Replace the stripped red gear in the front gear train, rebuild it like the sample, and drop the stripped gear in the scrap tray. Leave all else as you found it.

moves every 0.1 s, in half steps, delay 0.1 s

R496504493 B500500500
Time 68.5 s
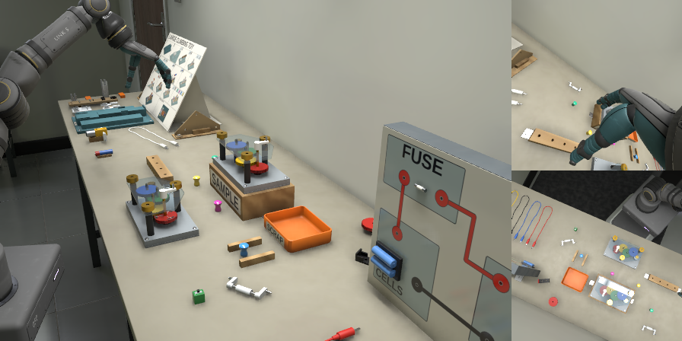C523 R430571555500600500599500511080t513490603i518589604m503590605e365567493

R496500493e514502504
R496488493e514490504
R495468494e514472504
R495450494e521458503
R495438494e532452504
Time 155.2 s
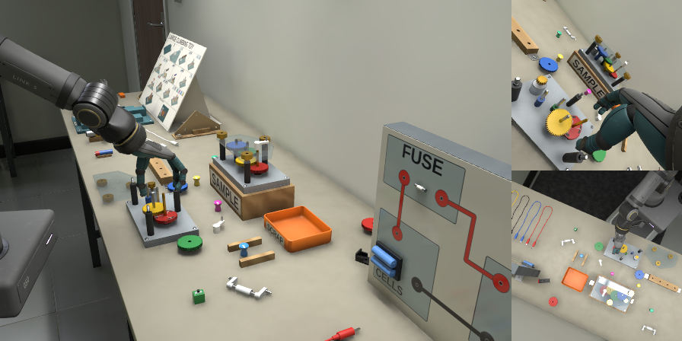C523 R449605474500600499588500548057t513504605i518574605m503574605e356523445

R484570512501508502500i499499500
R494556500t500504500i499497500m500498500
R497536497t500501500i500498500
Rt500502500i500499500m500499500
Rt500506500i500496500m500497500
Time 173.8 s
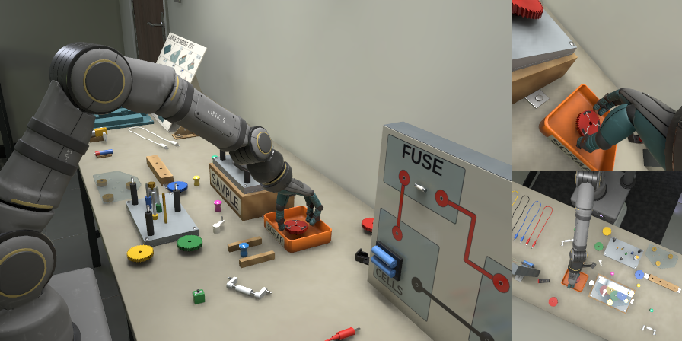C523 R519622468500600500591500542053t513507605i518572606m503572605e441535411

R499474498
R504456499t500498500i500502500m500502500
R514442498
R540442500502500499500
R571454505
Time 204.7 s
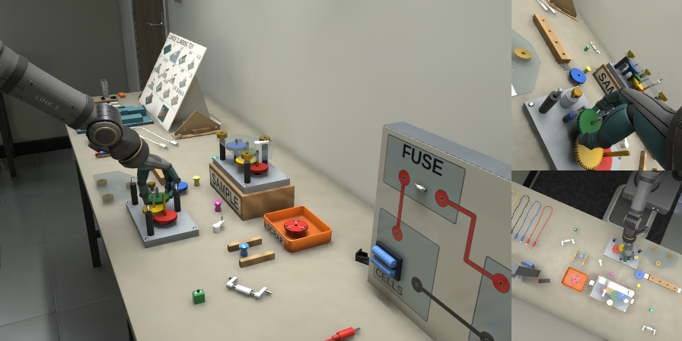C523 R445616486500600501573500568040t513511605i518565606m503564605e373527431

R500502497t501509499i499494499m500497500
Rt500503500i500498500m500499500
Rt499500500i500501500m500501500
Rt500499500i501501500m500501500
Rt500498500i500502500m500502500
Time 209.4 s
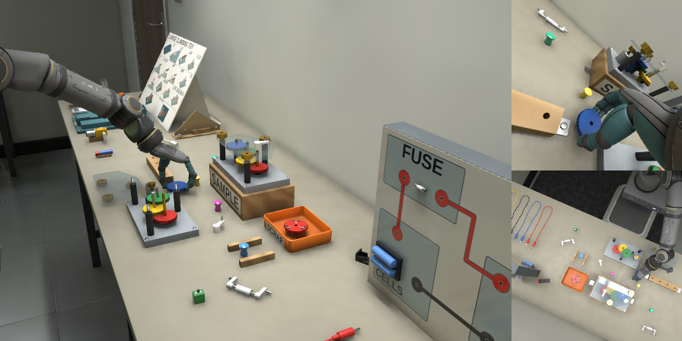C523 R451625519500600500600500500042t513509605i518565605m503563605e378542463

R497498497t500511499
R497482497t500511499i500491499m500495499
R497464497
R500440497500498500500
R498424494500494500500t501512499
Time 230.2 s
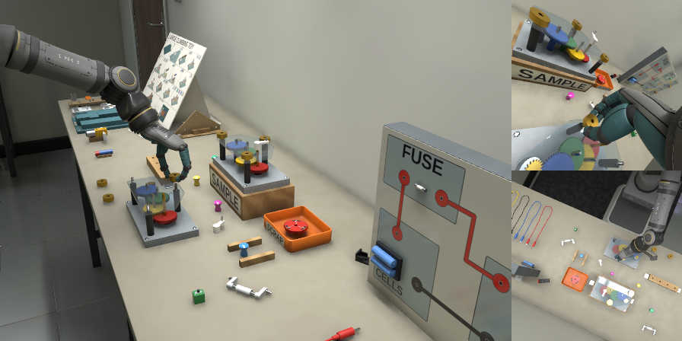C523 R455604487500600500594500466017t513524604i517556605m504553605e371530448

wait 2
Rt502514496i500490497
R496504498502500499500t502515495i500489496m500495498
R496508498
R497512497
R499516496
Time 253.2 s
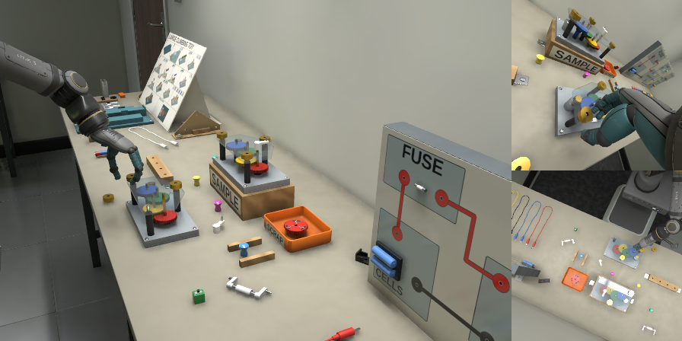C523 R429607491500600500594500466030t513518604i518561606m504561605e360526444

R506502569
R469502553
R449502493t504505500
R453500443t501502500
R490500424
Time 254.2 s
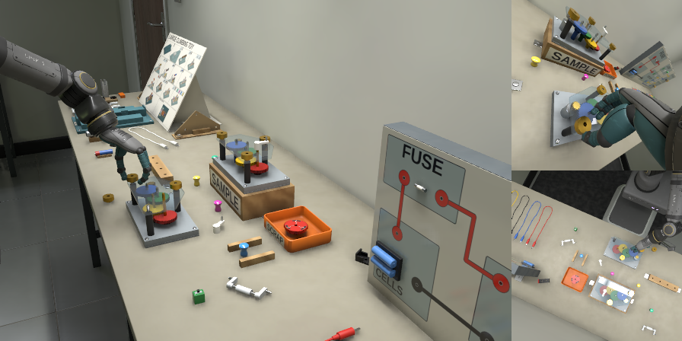C523 R432607494499600500594500465033t507514604i518560605m504560605e361527446

R449502493t504505500i500501500
R453500443t501501500
R490500424
R525502444
R548502501i499495500
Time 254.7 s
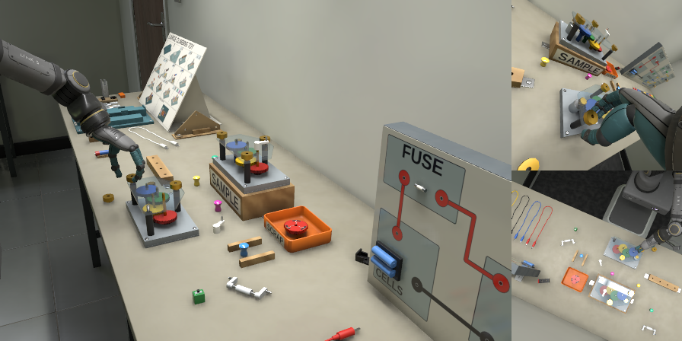C523 R427607494500600500594500466033t513518605i519565606m504562606e359526443

R544502551
R506502569
R469502553
R449502493t504505500
R453500443t501502500
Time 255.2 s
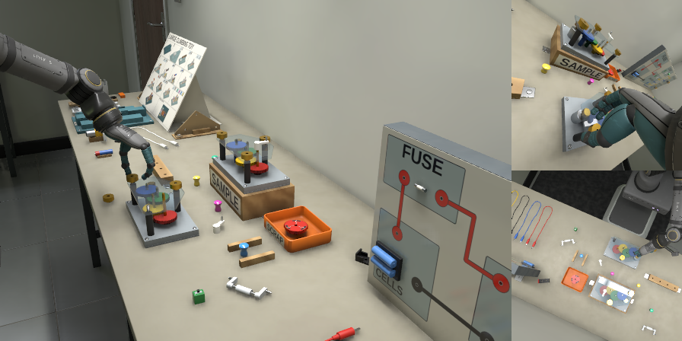C523 R432608500500600500594500466031t512516605i518560606m504560605e362529450

R490500424
R524502442
R548502501i499495499
R544502551
R506504569
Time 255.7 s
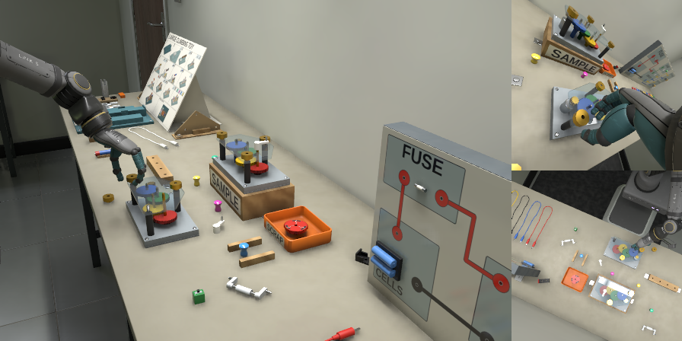C523 R431607491500600500594500466030t513518605i518560606m504561605e360526444

R469502553i500501500
R449502493t504505499
R453500443t501501500
R491500426
R525502444
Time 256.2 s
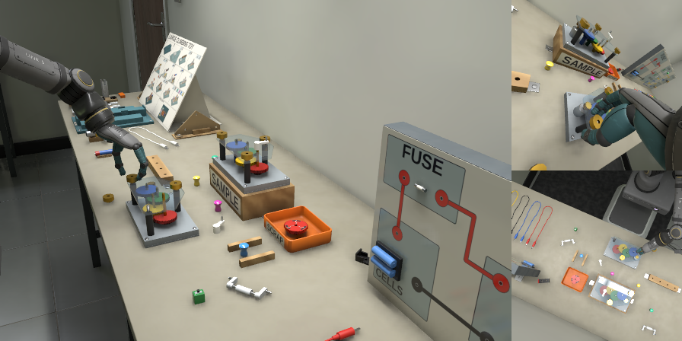C523 R428608497500600500594500466033t513519604i518563606m504566606e360527446

R548502501i499495500
R546502550i500498500
R506502569
R469502553
R449502493t504505500
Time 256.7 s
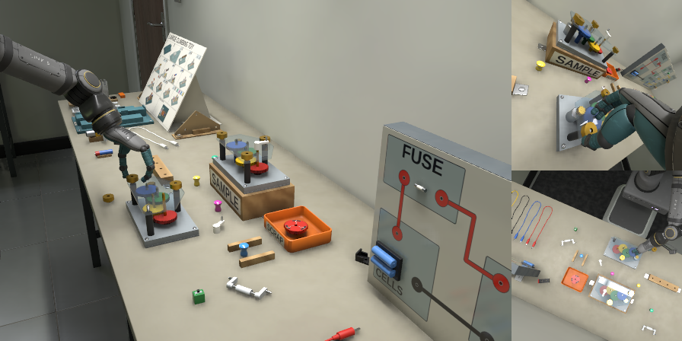C523 R433608498500600500594500466034t510514605i518560606m504560605e362528449

R453500443t501502500
R490500424
R524502442
R547502499i499495499
R544502551
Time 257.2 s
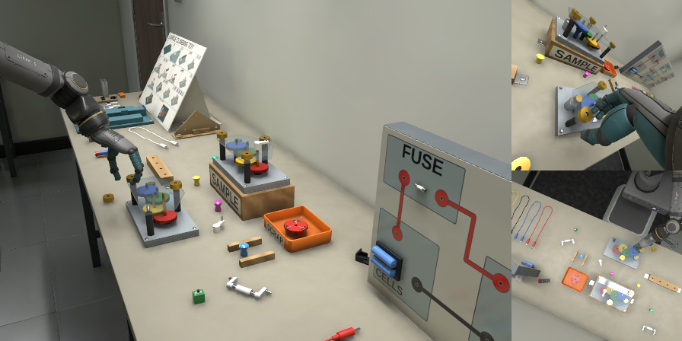C523 R428608491500600500594500466030t513518605i518562606m504561605e359526443

R506502569i499500500
R469502553i500501500
R449502493t504505499
R453500443t501502499
R491500426
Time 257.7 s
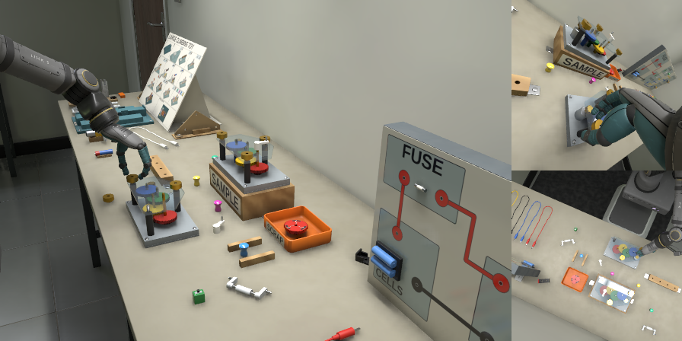C523 R429608500500600500594500466031t512518605i518561605m504563606e361528449

R523502438t500499500
R535502464i499495500
R525502483
hold
hold
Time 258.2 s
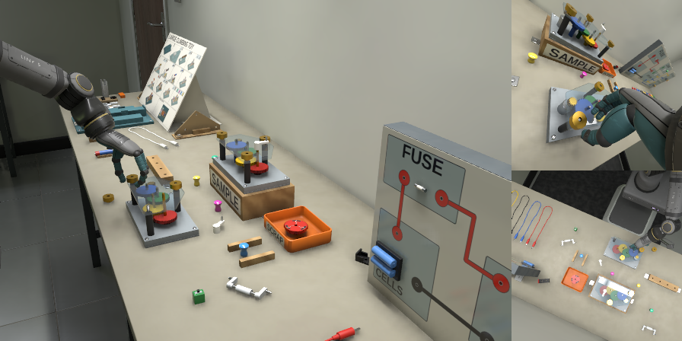C523 R431608490500600500594500466030t513518604i518561606m504560605e360526443

hold
R513502534
R519502565
R497502576
R467500557
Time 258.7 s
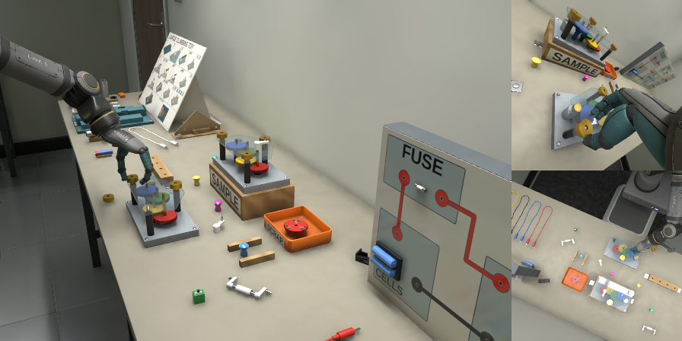C523 R433608495500600500594500465036t506512604i517560606m504560605e361527446

R449500496t506506500
R453500443t502502500
R490500424t500501500
R525502444500498500500
R547502499500484500500i499495499
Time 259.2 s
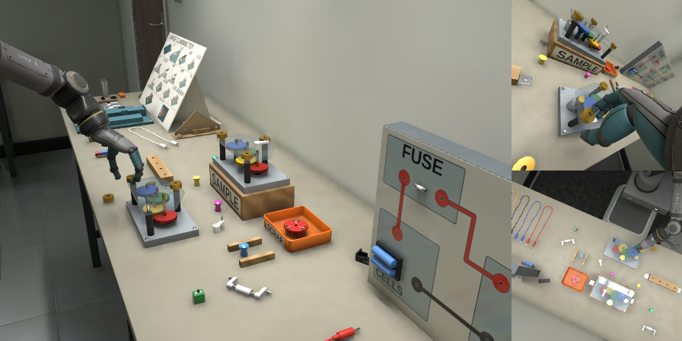C523 R427608492500600500594500466031t513518604i518563606m504561605e359526444

R544502551500468500500
R505502567500456500500
R473500555502452499500
R470504508500450500500t507507500
R484504466500454500500t502502500
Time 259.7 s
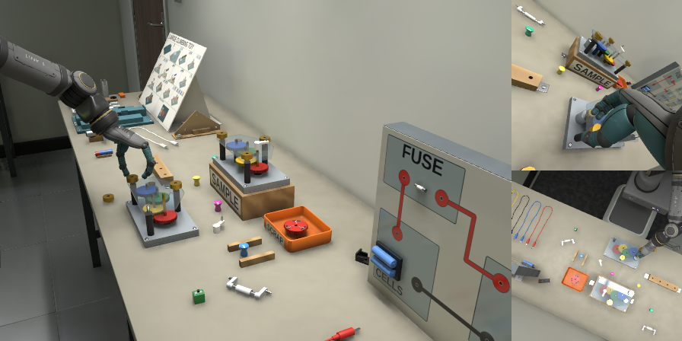C523 R430608500500600500599500490031t512517604i517560605m504560605e361527446

R500504457500466500500
Rt499500500
hold
Rt499502500i500498500m500497500
Rt500505500i500495500m500495500
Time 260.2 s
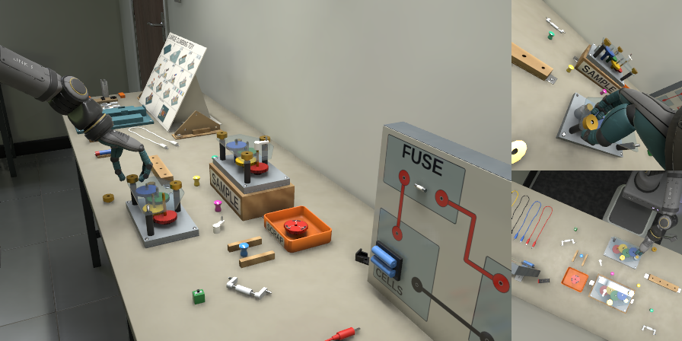C523 R430608495500600500600500509029t513518605i517560605m504560605e358525438

hold
Rt500505500i500495500m500495500
Rt499500500i501500500m500495500
Rt500499500i500501500m500495500
R497502497t500506499i500496499m500499499
Rt501512497i499492498m500498498
R497502497501506502500t501509498i500494499m500499499
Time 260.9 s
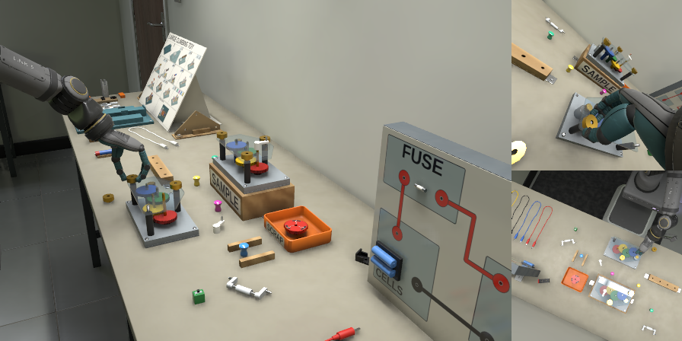C523 R430608495500600500600500508020t513522605i518556605m504554606e358525438

R499502498501536502500t501509498i500494499m500497499
R500502497500572500500t501510497i500492498
R500502497500598500500m500496498
R500502497499610498500t502511497i499491498e518528579
R499500498500612500500t504513496i499491497
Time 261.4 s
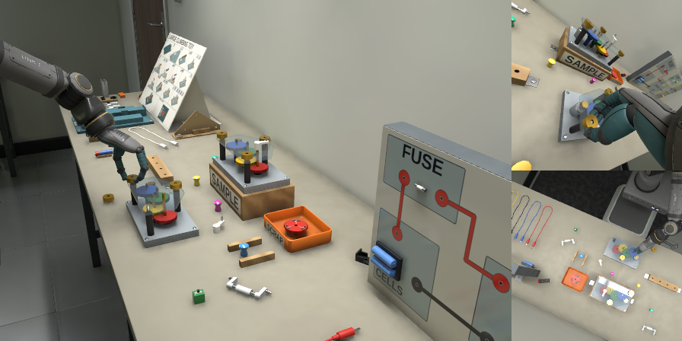C523 R430608495499600500595501469017t510524604i518555605m504553605e360526444

R499500498499606498500t506515496i499491497m500497499
R499500498500576500500
Rt508515496
Ri499491497
hold
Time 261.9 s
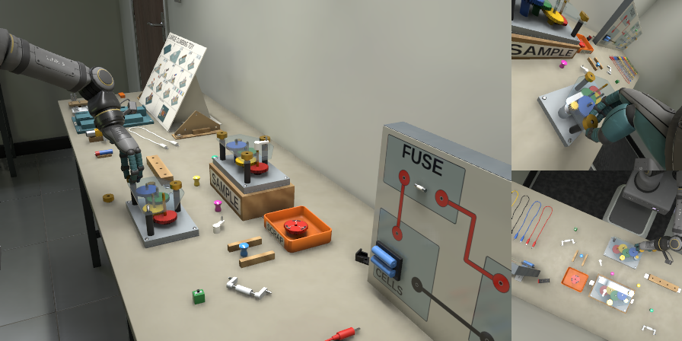C523 R430608495500600500563500422017t508524604i518554605m504553605e364533457

Rt510515496m500496499
Rt508511497i499493498m500497499
Rt503504499i500498499m500499499
Rt500499500i500501500m500501500
Rt500499500i500501500m500502500
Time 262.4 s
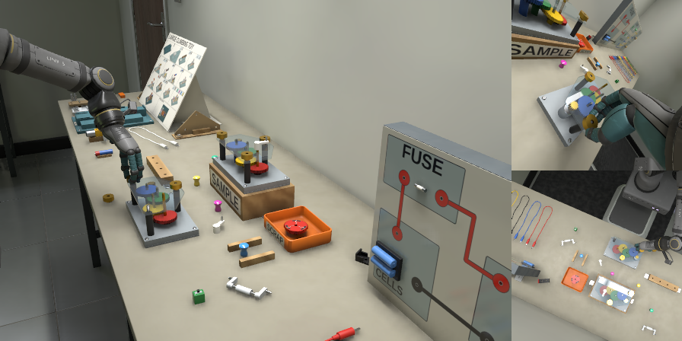C523 R430608495499600500563500422018t508524604i519555605m503554604e364533458

Rt500498500i500502500m500502500
Rt500498500i500502500m500503500
Rt501494500i500506500m500506500
Rt503493500i499506500m500507500
Rt504494500i499505500
Ri499503500
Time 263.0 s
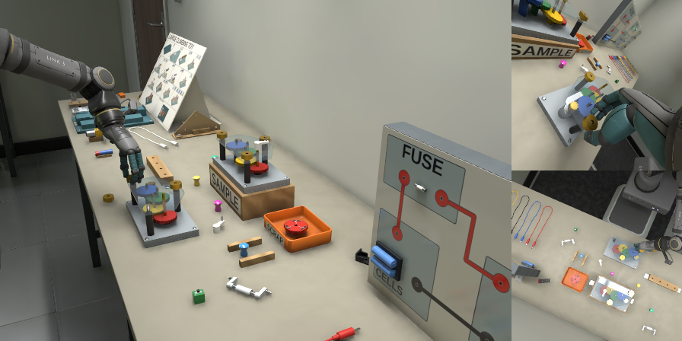C523 R430608495500600500563500422030t509518604i519561605m503560605e364533458

R499498498
R499482498
R496462498500498500500
R484450506502480499500
R468452515500460500500t501500500m500501500
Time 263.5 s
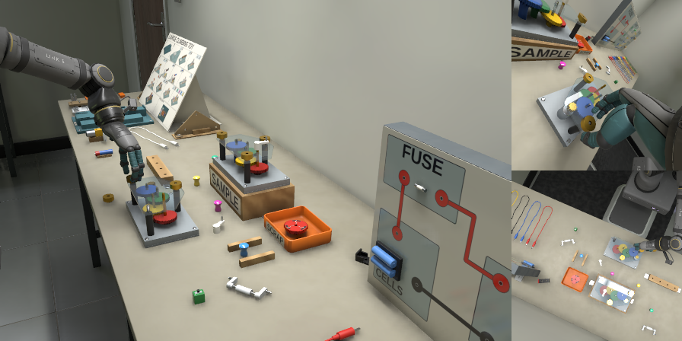C523 R430606496499600500563500422035t512515604i518563605m503563605e364532457

R445476529500440500500
R431508536500432500500
R422546541500428500500
R426572540502430499500
R442584531500442500500
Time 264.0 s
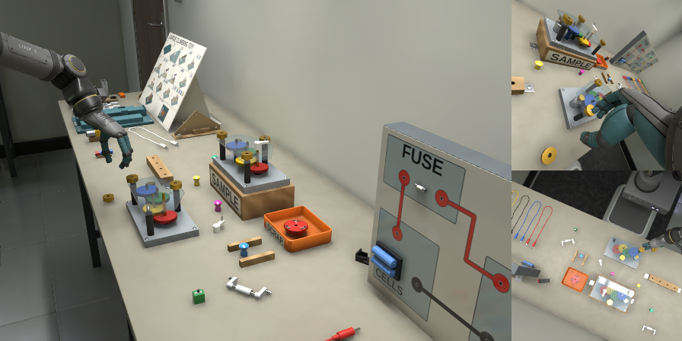C523 R419602502500600500588500452036t513515604i518563605m503564605e358527448

R459580520500456500500
R478562508500474500500
R489544502501486502500
R497524500501494502500
hold
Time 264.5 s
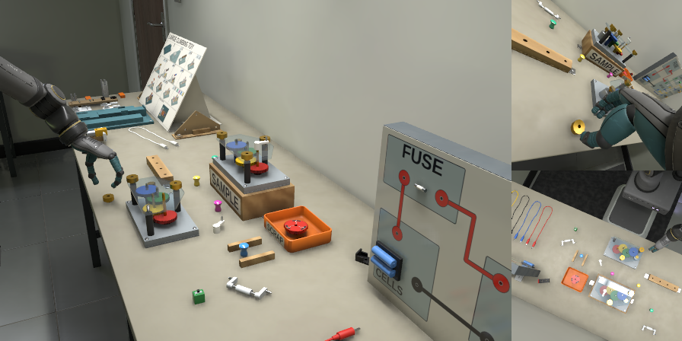C523 R411617506500600499598500481036t513515604i518563605m503564605e356527449

hold
hold
R500514497
R499528498
R499538498
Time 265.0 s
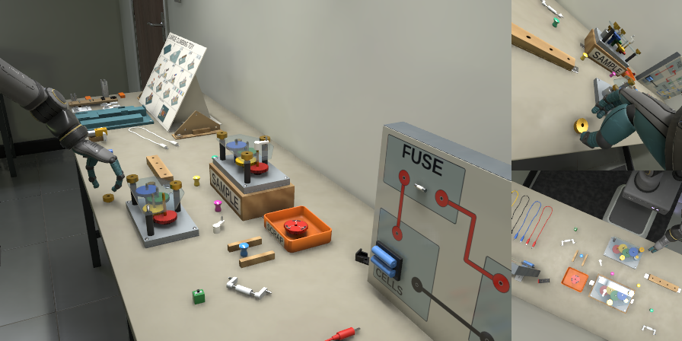C523 R411619506499600500598501482036t513515604i518563605m503564605e357528450

R500536500t500502500i500498500m500498500
R500528497t500503500m500500501
R500520497t501507499i500495499m500498500
R500512497t500501500i500499500m500501500
Rt500505500i500497500m500498500
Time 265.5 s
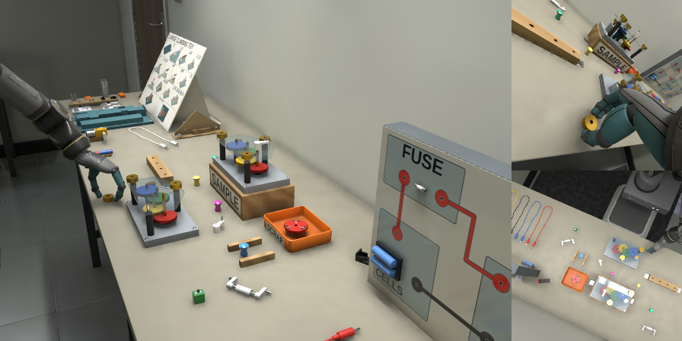C523 R411625507499600500598501482030t513519604i518560605m503563605e358529454

Rt500498501i500502501m500499500
Rt500500501i500499501m500498501
Rt500503500i500496500m500495500
Rt500504500i500494500
Rt500504500i500493500m500494500
Rt500504500i500494500m500495500
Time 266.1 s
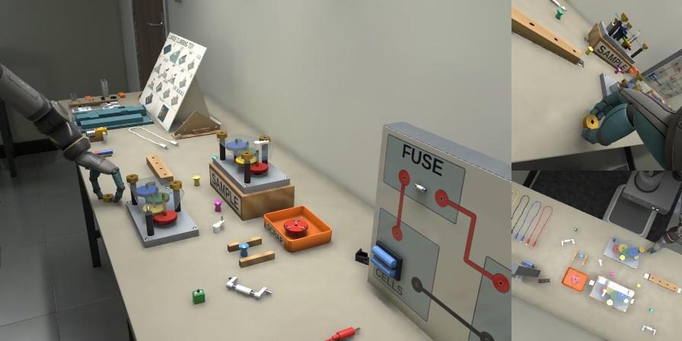C523 R411626507499600500598501482023t513522604i518556606m503558605e358530454

Rt500499500i500499499m500495500
Rm500495500
Ri500501499m500495500
Rt500501500i500499500m500499500
Rt500507499i500497500m500500499
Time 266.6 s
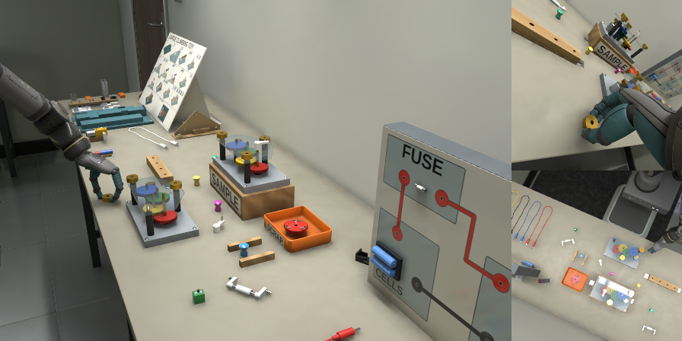C523 R411626507499600500598501482021t513520605i518555605m503551606e358530454

Rt500509498i500496499m500500499
Rm500499499
R499498498i500495499m500497499
R499482498t500508498i500494498
R500460497i499493498m500496498
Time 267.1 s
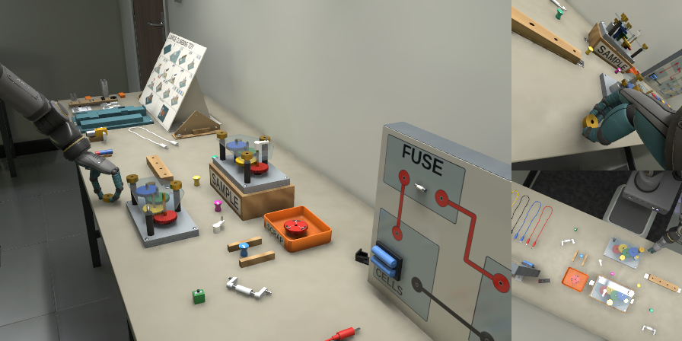C523 R411626507499600500598501482018t513523604i518555605m503553605e358529454

R508428488502502499500t501509498
R514404477502504499500t501510498
R528396460500506500500i500493498
R541400443500506500500t501511497
R555416426500508500500t501512497i500492498m501496499
